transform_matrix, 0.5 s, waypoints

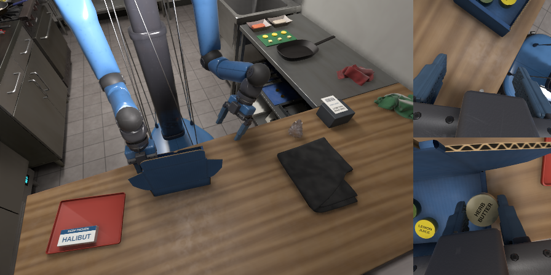R 519 -158 880, 32 -3 -95, -7 -100 1, 42. L 473 171 931, 16 -49 -86, -95 -31 0, 94. Base. Camera 920 -63 1553, -57 18 -80, 34 94 -3
right matrix: 0.944 -0.066 0.323 0.519 -0.060 -0.998 -0.030 -0.158 0.325 0.009 -0.946 0.880; gripper: 0.042
left matrix: 0.263 -0.952 0.159 0.473 -0.817 -0.307 -0.488 0.171 0.514 -0.001 -0.858 0.931; gripper: 0.094
base: 0.000 0.000 0.000

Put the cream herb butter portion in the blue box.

right matrix: 0.944 0.031 0.328 0.547 0.031 -0.999 0.005 -0.059 0.328 0.005 -0.945 0.876; gripper: 0.040
left matrix: 0.262 -0.952 0.159 0.473 -0.816 -0.307 -0.489 0.171 0.514 -0.001 -0.858 0.931
